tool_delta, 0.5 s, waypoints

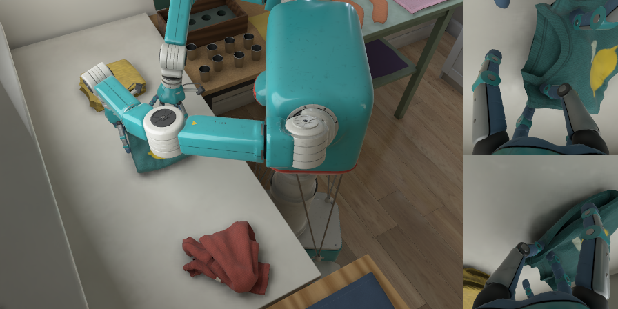R -188 972 902, -14 98 -17, -62 -22 -76, 2, tips 0 -1 122, 80 0 120, 0 15 122, -83 0 119. L -300 971 846, 22 98 1, 98 -22 4, 0, tips 0 7 122, 78 0 121, 0 -6 125, -78 0 121. Base. Camera 1799, 1 79 61, 100 -1 0

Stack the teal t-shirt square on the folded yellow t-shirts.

R500501494500500500498t500522483i496500502m500467476r506500503 L499501495500500500499t500478484i497500501m500537466r502500501 B500500500
